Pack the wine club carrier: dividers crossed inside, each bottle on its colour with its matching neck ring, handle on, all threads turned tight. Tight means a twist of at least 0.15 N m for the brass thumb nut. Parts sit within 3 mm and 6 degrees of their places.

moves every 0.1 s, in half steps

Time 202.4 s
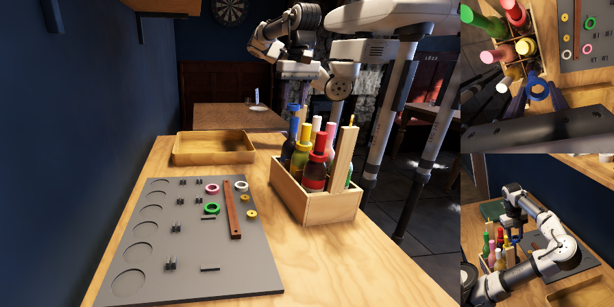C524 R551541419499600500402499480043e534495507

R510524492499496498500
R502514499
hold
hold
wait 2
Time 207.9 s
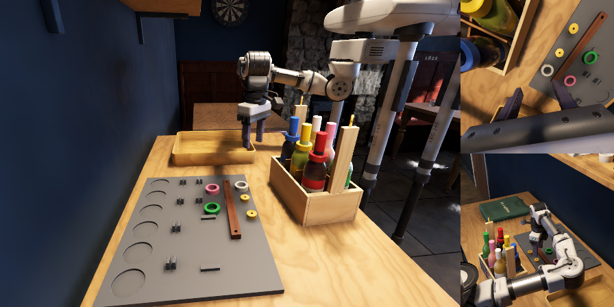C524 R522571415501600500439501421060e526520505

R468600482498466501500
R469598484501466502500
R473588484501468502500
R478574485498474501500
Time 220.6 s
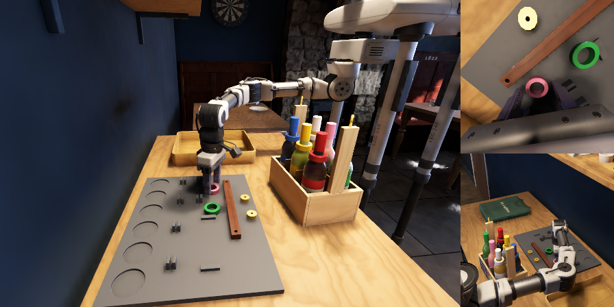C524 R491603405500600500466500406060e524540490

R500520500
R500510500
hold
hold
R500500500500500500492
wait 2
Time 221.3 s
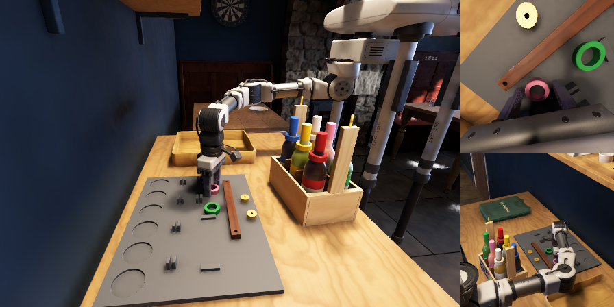C524 R491606405500600500466500406060e524542490

hold
hold
R500500500500500500492
hold
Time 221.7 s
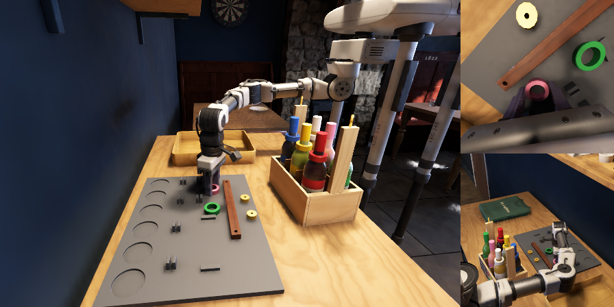C524 R491606405500600500466500406045e524542490

R500500500500500500492
hold
R500500500500500500492
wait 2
R502480499
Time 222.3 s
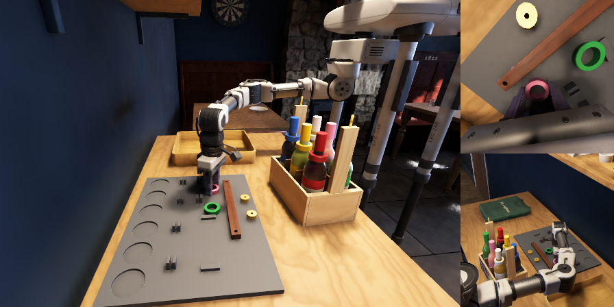C524 R491606405500600500466500406044e524542490

R504458501
R518432502500502500500e499464509
R535416503499504498500e496452514
R551406501500506500500
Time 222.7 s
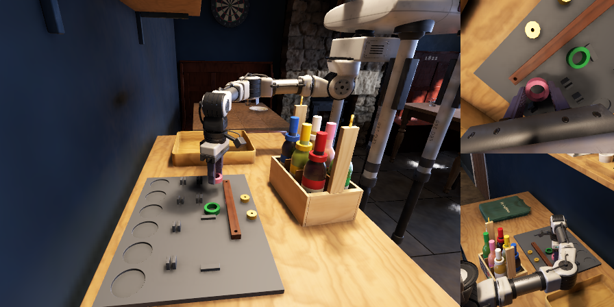C524 R495593405500600500465500406044e524535492

R564408501502506499500
R568406501501506497500
R573408502499508498500e503452509
R575408503500508500500e505450509
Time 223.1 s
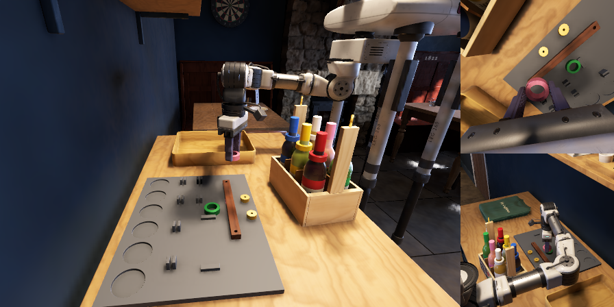C524 R507576406500600500461500408044e524526495

R577410502502506499500e506452506
R577414502501506497500e508448499
R577414500499508498500e516424503
R581416501500508500500e519422500
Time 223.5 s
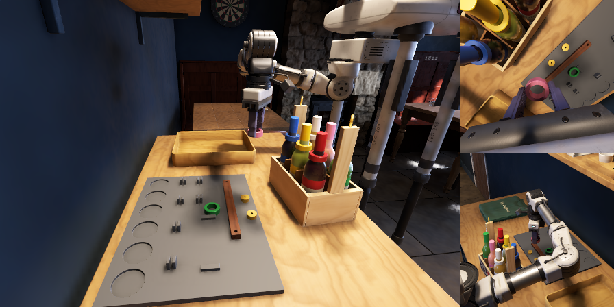C524 R525555406500600500455500410044e526513496

R585420502500508500500e519436493
R593430499499506498500e515452488
R597442498501506497500e516456484
R607458496501508497500e510474473
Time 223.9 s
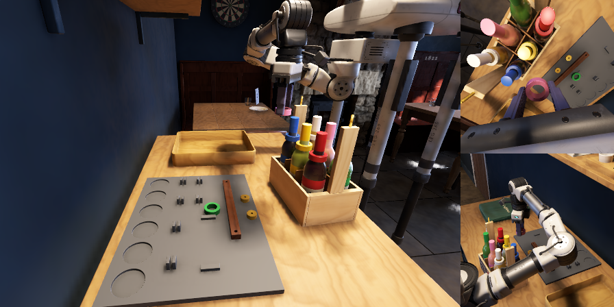C524 R541541406500600500452499413044e530501494

R612478494500508500500
R612500492500506500500
R605514490499506498500
R587522493e508488468
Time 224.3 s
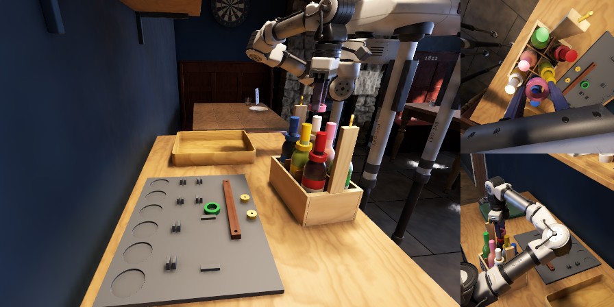C524 R564538405499600500447500415044e531498486

R561524493499504498500
R533524497
R514520497
R502512499
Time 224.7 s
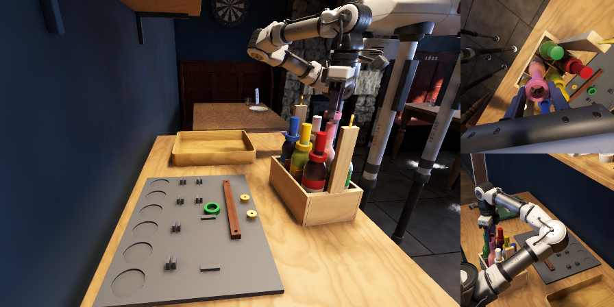C524 R576543404500600500445500416044e532497483

R500504500
hold
hold
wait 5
R500502500501500502500
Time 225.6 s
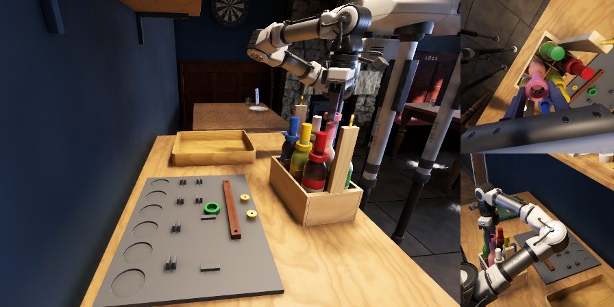C524 R576544404500600500445500416044e532498483

R500506500
R500510500
R500512500501500502500
R500510500
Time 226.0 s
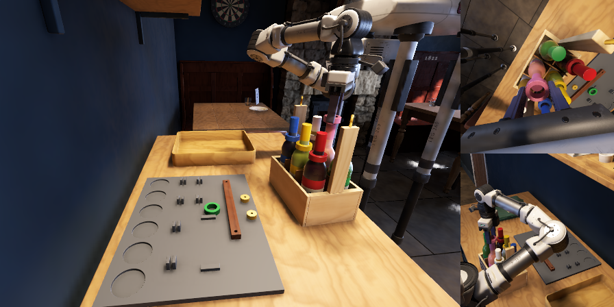C524 R576546404499600500445500417044e532498482

R502508499
R503508501
R501508502
hold
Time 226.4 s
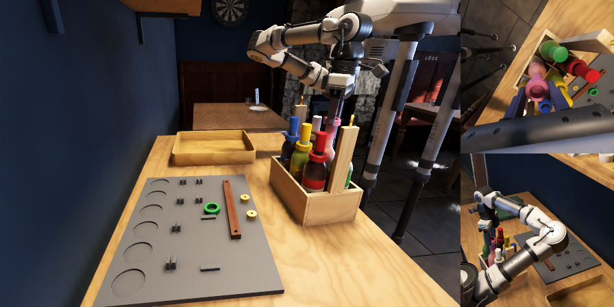C524 R576547404499600500445500416044e531498482

hold
hold
R500516500
R500532500
R500546500e494514500
